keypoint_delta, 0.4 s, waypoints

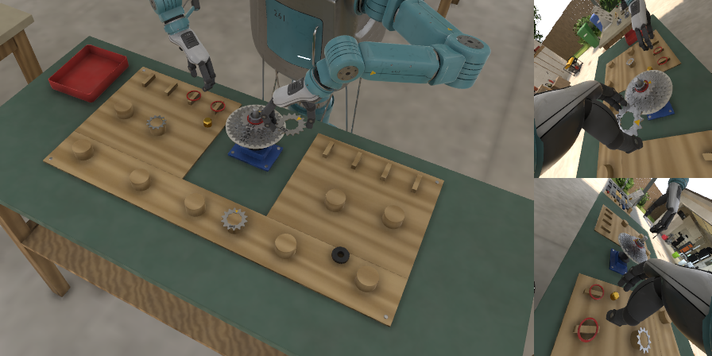R -164 855 1003, 1 100 -2, 61 -2 -80, 50, tips 15 14 124, 24 79 125, 6 80 125. L 67 781 770, 6 100 1, 99 -6 -9, 66, tips 15 -5 124, 24 -86 126, 6 -87 126. Base. Camera 960, 1 79 62, 100 -2 0

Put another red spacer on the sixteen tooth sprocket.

R471566533498499502498501502t500501500i500500500 L437490549501496529513502481t500497500i500502500m500501500 B500500500
